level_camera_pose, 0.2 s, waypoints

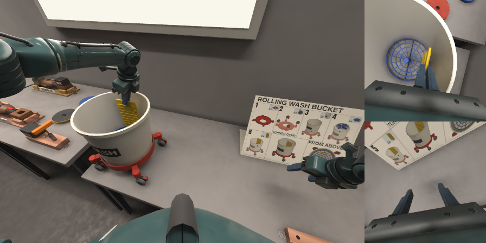R 428 467 240, -1 91 41, 89 20 -42, 64. L -245 333 501, -33 94 10, 29 0 96, 5. Base. Head 0 42. Camera 631, 0 67 74, 100 0 0
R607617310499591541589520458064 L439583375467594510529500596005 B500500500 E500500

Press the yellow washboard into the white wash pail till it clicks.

L439587375467594510529500596000
